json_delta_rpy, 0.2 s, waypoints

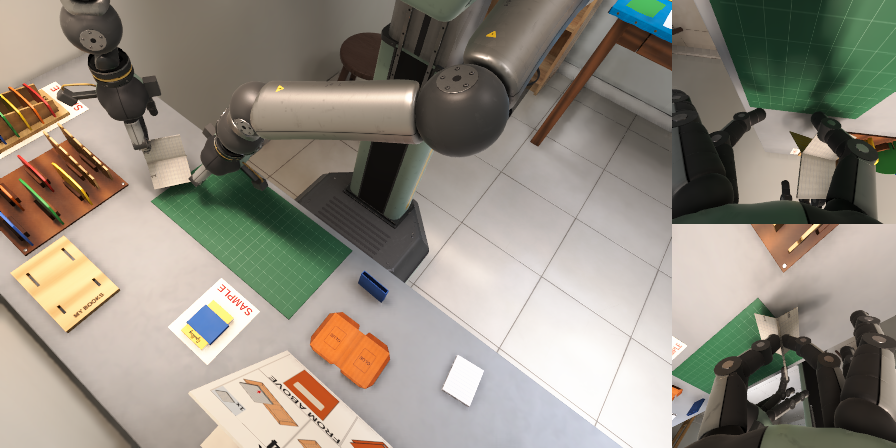R 557 -220 122, -2 3 -100, -54 -84 -1, 0, tips 0 -12 143, 23 80 144, 0 3 145, -23 77 145. L 477 -132 46, -5 -49 -87, 100 0 -6, 53, tips 0 42 145, 23 -101 130, 0 -29 147, -23 -101 130. Base. Camera 798 356 750, -46 -26 -85, -63 77 10

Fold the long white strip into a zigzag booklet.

{"right": {"position": {"x": -6.6, "y": 0.3, "z": 4.0}, "rotation": {"roll": -0.1, "pitch": 0.2, "yaw": -16.2}, "thumb": {"thumb_x": 0.0, "thumb_y": 12.2, "thumb_z": -5.9}, "index": {"index_x": 0.0, "index_y": -1.7, "index_z": 0.9}, "middle": {"middle_x": 0.0, "middle_y": -17.2, "middle_z": -9.4}, "ring": {"ring_x": 0.0, "ring_y": 0.2, "ring_z": -0.2}}, "left": {"position": {"x": 16.7, "y": 8.5, "z": -1.7}, "rotation": {"roll": -4.6, "pitch": -0.1, "yaw": 0.2}, "grip": 0.33, "thumb": {"thumb_x": 0.0, "thumb_y": -10.5, "thumb_z": 0.0}, "index": {"index_x": 0.0, "index_y": -2.0, "index_z": -1.3}, "middle": {"middle_x": 0.0, "middle_y": 3.4, "middle_z": 0.0}, "ring": {"ring_x": 0.0, "ring_y": -2.0, "ring_z": -1.3}}, "base": {"forward": 0.0, "left": 0.1, "turn_left": 0.0}}
